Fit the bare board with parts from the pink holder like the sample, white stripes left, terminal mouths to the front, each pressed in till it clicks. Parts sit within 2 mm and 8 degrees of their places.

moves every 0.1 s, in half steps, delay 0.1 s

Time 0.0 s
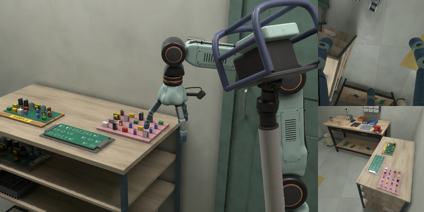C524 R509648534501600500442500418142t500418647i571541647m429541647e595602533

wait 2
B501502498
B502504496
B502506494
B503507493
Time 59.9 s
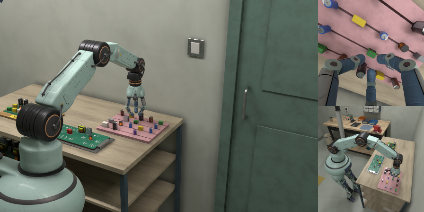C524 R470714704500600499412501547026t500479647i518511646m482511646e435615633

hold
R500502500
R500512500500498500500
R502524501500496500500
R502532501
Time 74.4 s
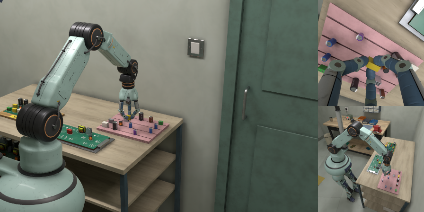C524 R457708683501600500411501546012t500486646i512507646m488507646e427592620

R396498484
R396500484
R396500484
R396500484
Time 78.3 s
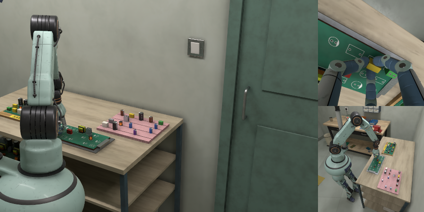C524 R379724670499600499413500548009t500488645i511506645m489506645e391588624

hold
hold
R500512500
R500502500
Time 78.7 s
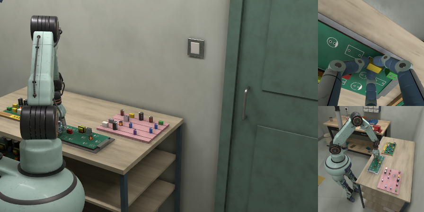C524 R379724670499600499413500549009t500488644i511506645m489506645e391589624

R500500500
R500498500
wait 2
Rt500511494i484491490m516491490
Rt500501500i499500500m501500500
Rt500498500i502501500m498501500
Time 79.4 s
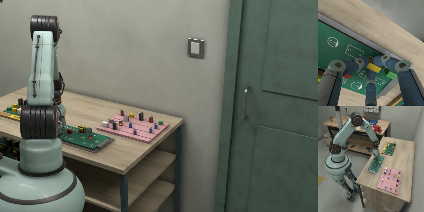C524 R379724670499600498413500549010t500488645i512506645m489506645e391588624

Rt500496500i503502500m497502500
hold
hold
Ri501501500m498501500
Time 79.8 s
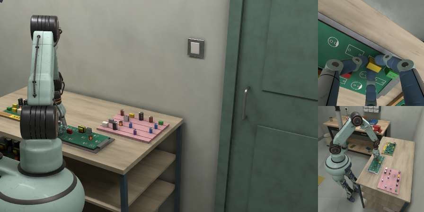C524 R379724670499600498413500549018t500483645i515508645m485509645e391588624

Rt500498501i502501501m498501501
R500492500t500497501i503502501m497502501
R500480500t500496501
R500460500
R500440500
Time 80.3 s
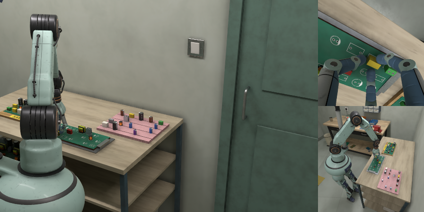C524 R379721670499600498413500549024t500480646i518510646m483510646e391587622

R523436508
R561450521500502500500
R588468530500504500500
R599482535500506500500
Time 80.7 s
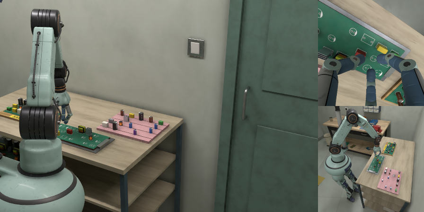C524 R387709673499600499413500549026t500479646i518510646m482510646e395581616

R601492536500508500500
R601498536499508497500
R601500536499506497500
R601500536501506498500
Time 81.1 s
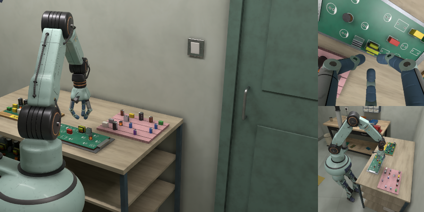C524 R410707681499600498416500554026t500479646i518510646m482510646e404583618

R602500534501508498500
R600500533501508498500
R601498536501506498500
R601500536501506498500
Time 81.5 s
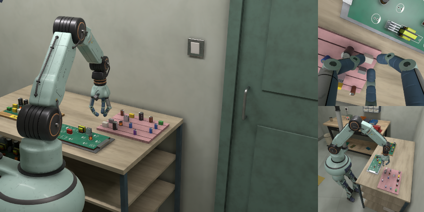C524 R432707689499600499419500558026t500479646i518510646m482510646e414589622

R601500536501508498500
R601500536501508498500
R601500536501506498500
R599500535501506498500
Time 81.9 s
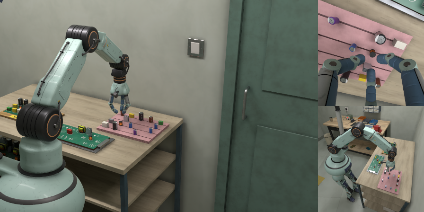C524 R457707698499600499422500563026t500479646i518510646m482510646e428602628

R601502536501508498500
R601504536501508498500
R593508533501506498500
R583510531501504498500
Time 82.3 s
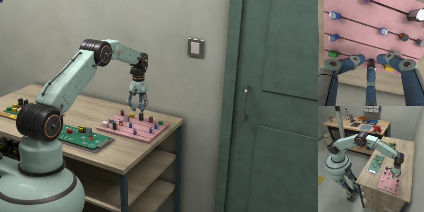C524 R479708706499600499426500567026t500479646i518510646m482510646e439619633

R562514522
R539516514501502498500
R521512509
hold
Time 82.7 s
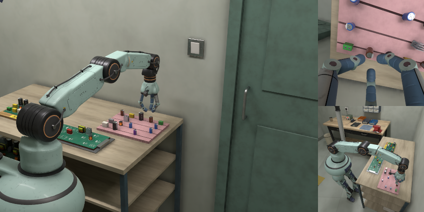C524 R488711709499600499427500568026t500479646i518510646m482510646e444633636

R502502501
hold
hold
R501512503
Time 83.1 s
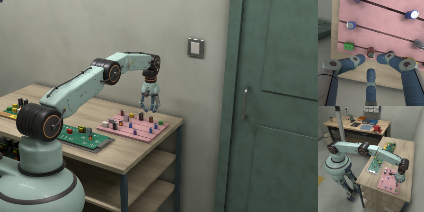C524 R489711709500600499427501568026t500479646i518510646m482510646e444635636

R501526503
R501534503
R500534500
R500532500
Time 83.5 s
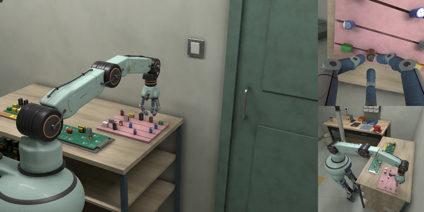C524 R489717709500600499427501568026t500479646i518510646m482510646e444638637

R502528501
R500522500
R500512500
R500504500
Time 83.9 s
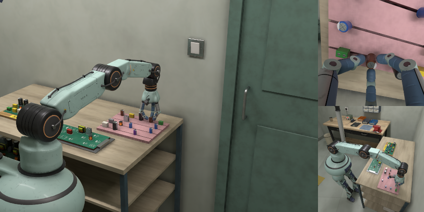C524 R489722709500600499427501568026t500479646i518510646m482510646e445641637

hold
hold
Rt500504500i496498500m504498500
hold
Rt500504500i496498500m504498500
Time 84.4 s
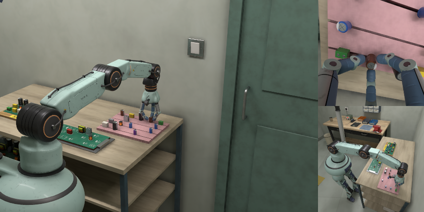C524 R489723709500600499427501568022t500481646i517509646m484510646e445642637

Rt500504500i496498500m504497500
Rt500504500i496498500m504497500
Rt500504498i493496497m506496497
Rt500514492i481489488m518490488
Rt500522486i471483477m528484477
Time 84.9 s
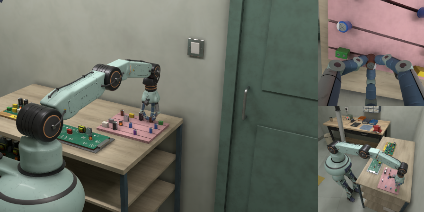C524 R489723709500600499427501568016t500484647i514508647m487508647e445642637

R500498500t500524485i470483475m530483476
R500486500m529484477
R500472500
R500450500
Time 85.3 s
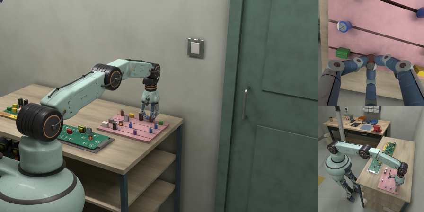C524 R489721709500600499427500568013t500486645i513508646m488507645e445640637

R495436497
R472444484
R447462467
R431472456
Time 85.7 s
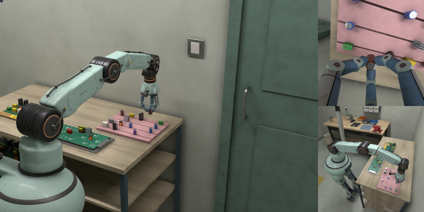C524 R485709707500600499427500568013t500486645i513508646m488507645e441622634

R419484449
R411494443
R409498442
R409500442
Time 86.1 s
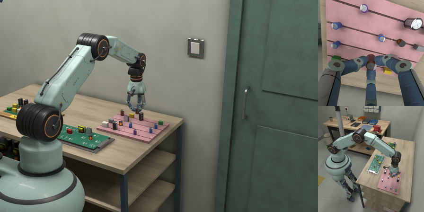C524 R467706696501600500427500568013t500486645i513508646m488507645e430600626

R411502443497502501500
R411502443
R408502444
R409504445
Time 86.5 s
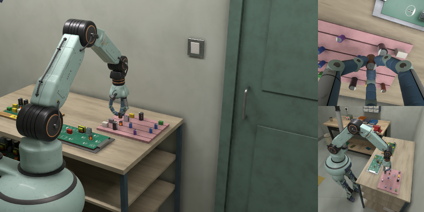C524 R450706685501600499428501569013t500486645i513508646m488507645e423590620

R411508446
R421516450
R432524457i471482476
R454528472
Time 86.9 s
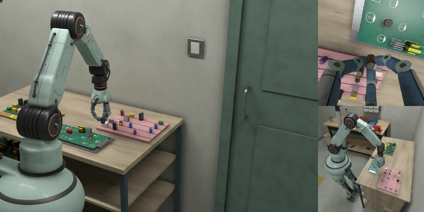C524 R431708673501600499428501569013t500486645i513508646m488507645e414582614

R481530490
R497524498
R500512500
hold
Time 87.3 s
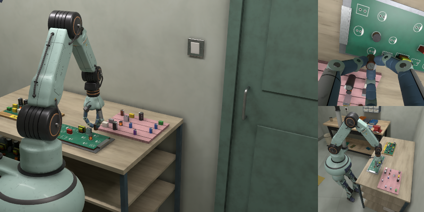C524 R425713669501600499428501569013t500486645i513507646m488507645e412583615

hold
hold
R502510501499502502500
R501522503498504503500
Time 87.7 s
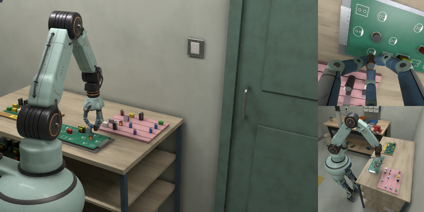C524 R424714669501600499428501569013t500486645i513507646m488507645e412583616

R499524502
R500520500
R500514500
R500510500
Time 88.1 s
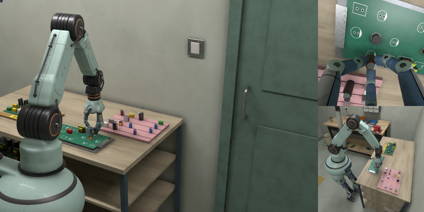C524 R424719669499600498429501570013t500486645i513507646m488507645e414586619

R500506500
R500506500
hold
R500504500
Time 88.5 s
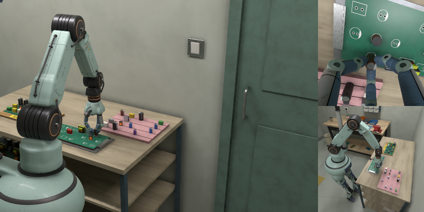C524 R424720669499600498429501570013t500486645i513507646m488507645e414587620

hold
hold
R500506500
R500510500
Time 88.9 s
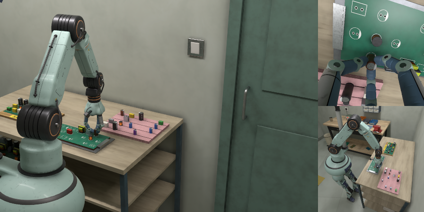C524 R424720669499600498429501570013t500486645i513507646m488507645e414587620

R500514500i471481475m528485478
R500518500
R500522500
R500524500
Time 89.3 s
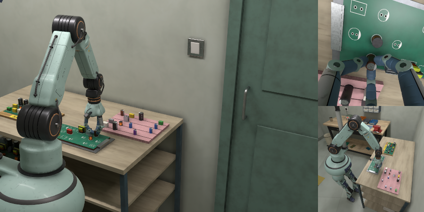C524 R424722669499600498429501570013t500486645i513507645m489507645e414588621

Ri470484477m528484478
hold
R500512500
R500504500
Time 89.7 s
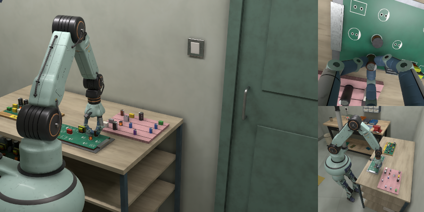C524 R424722669499600498429501570013t500486645i513508645m489507644e414588621

R500500500
R500496500
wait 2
Rt500517490i477486484m522487484
Rt500506497i491495496m508495496
Rt500499500i501500500m499500500
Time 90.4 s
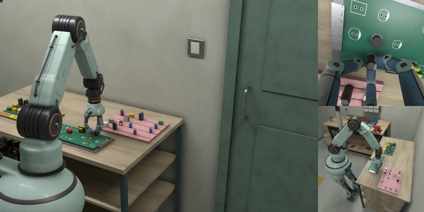C524 R424722669499600498429501570014t500485645i513508646m488507645e414588621

Rt500497500i502502500m498502500
Rt500497500i502502500m498502500
hold
Rt500499500
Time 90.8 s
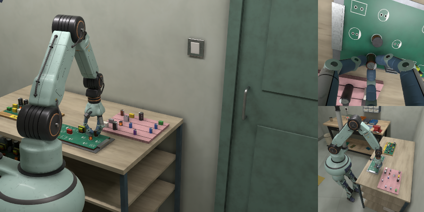C524 R424721669499600498429501570021t500481645i516510646m485509646e414587620

Rt500499500i502501500m497501500
R500498500t500498501m496501501
R500486500t500497501i503501500m496501501
R500470500t500498501i501500500m499500500
R504452505500504500500t500503499i495497498m505497498
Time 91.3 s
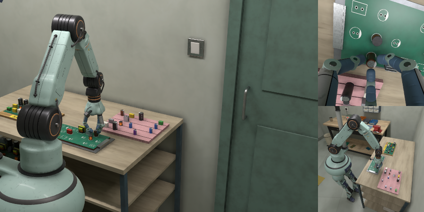C524 R425719669499600498429501570026t500479646i518511646m482510646e414587620

R513442513500508500500t500499500i501500500m501500500
R526452529500520500500t500506498i493496497m507496497
R538470544500532500500t500498501i502501501m498501501
R545486551501536498500t500504499i495497498m505497498
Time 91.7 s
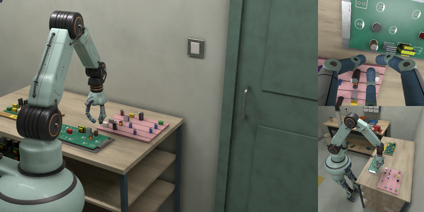C524 R428709674499600498437501578018t500482645i515508645m486508645e414583615

R547494553501538498500t500498501i503502502m496502502
R545498551501538498500
R545500551501538498500
R545502551501536498500
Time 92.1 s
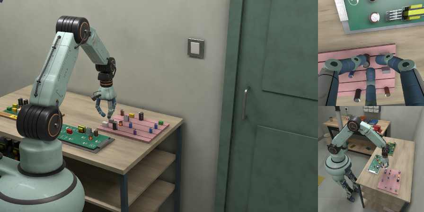C524 R438707685499600499462501592022t500481646i516510646m484509646e418589620

R545506551501538498500
R544514549501536498500
R539520545501532498500
R528526533503522499500
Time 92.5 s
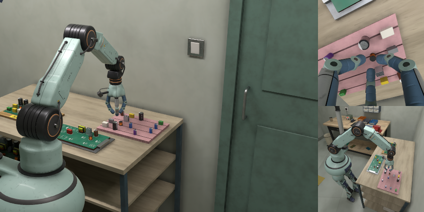C524 R448709697500600499489501599024t500480646i517510646m483510646e423598627

R515526517502512501500
R506516506
R502504501501500498500
hold
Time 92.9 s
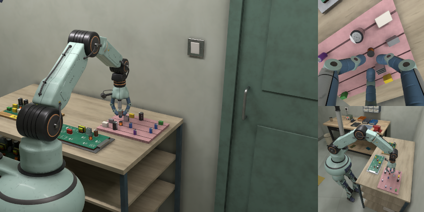C524 R451714700500600499497501600024t500480646i517510646m483510646e426604631

hold
R498512499
R498524499
R498532499497500501500
